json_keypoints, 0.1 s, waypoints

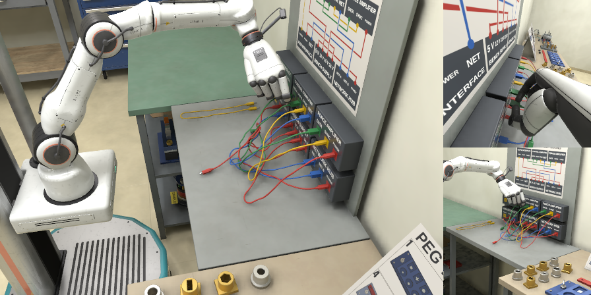R 767 17 164, 40 -4 -91, -7 -100 1, 1, tips 26 50 155, 26 81 157, 9 64 88, -14 62 79, -31 60 72. Base. Camera 428 -953 775, 11 78 -62, 99 -16 -3
{"arm": {"points": [718.6, 21.6, 273.6, 767.9, 27.3, 163.8, 766.3, 6.0, 164.1], "thumb": [26.0, 50.1, 155.0], "index": [25.6, 81.3, 157.1], "middle": [9.4, 64.3, 88.4], "ring": [-14.4, 61.7, 79.1], "little": [-31.2, 59.7, 72.0]}, "base": [0.0, 0.0, 0.000]}

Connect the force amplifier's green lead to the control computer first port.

{"arm": {"points": [721.6, 20.9, 273.6, 771.0, 25.9, 163.9, 769.5, 6.0, 164.1], "thumb": [27.8, 65.7, 147.5], "index": [28.6, 66.8, 149.1], "middle": [9.4, 64.3, 88.5], "ring": [-14.7, 61.9, 77.6], "little": [-30.5, 59.6, 72.4]}, "base": [0.0, -0.1, -0.001]}
